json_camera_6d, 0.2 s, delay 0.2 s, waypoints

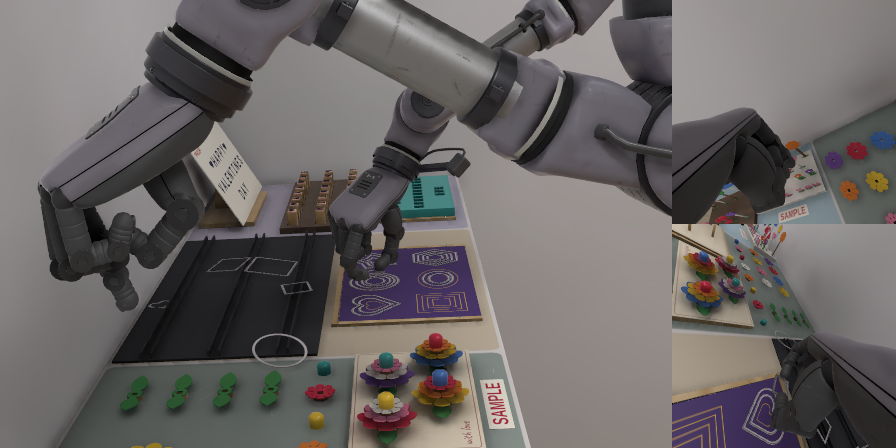R 43 68 1273, 0 94 35, -76 23 -61, 10, tips 16 28 109, 22 63 110, 5 44 66, -12 42 58, -27 39 53. L -134 45 616, 7 95 30, 99 -10 10, 0, tips 21 -44 80, 20 -47 125, 5 -44 74, -11 -40 66, -27 -37 59. Base. Camera 500, -7 -95 -30
{"right": {"position": [0.043, 0.068, 1.273], "rotation": [0.653, 0.266, -0.709, -0.757, 0.233, -0.610], "gripper": 0.010, "thumb": [0.016, 0.028, 0.109], "index": [0.022, 0.063, 0.110], "middle": [0.005, 0.044, 0.066], "ring": [-0.012, 0.042, 0.058], "little": [-0.027, 0.039, 0.053]}, "left": {"position": [-0.134, 0.045, 0.616], "rotation": [-0.120, -0.290, 0.949, 0.990, -0.100, 0.095], "gripper": 0.000, "thumb": [0.021, -0.044, 0.080], "index": [0.020, -0.047, 0.125], "middle": [0.005, -0.044, 0.074], "ring": [-0.011, -0.040, 0.066], "little": [-0.027, -0.037, 0.059]}, "base": [0.000, 0.000, 0.000]}

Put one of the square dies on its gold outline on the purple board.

{"right": {"position": [0.122, 0.084, 1.296], "rotation": [0.957, 0.031, -0.290, -0.286, 0.303, -0.909], "gripper": 0.000, "thumb": [0.016, 0.033, 0.107], "index": [0.022, 0.057, 0.108], "middle": [0.005, 0.044, 0.065], "ring": [-0.012, 0.042, 0.059], "little": [-0.027, 0.040, 0.053]}, "left": {"position": [-0.134, 0.045, 0.616], "rotation": [-0.121, -0.289, 0.950, 0.990, -0.099, 0.096], "gripper": 0.000, "thumb": [0.021, -0.044, 0.080], "index": [0.021, -0.047, 0.125], "middle": [0.005, -0.044, 0.074], "ring": [-0.011, -0.040, 0.066], "little": [-0.027, -0.037, 0.059]}, "base": [0.000, 0.000, -0.001]}
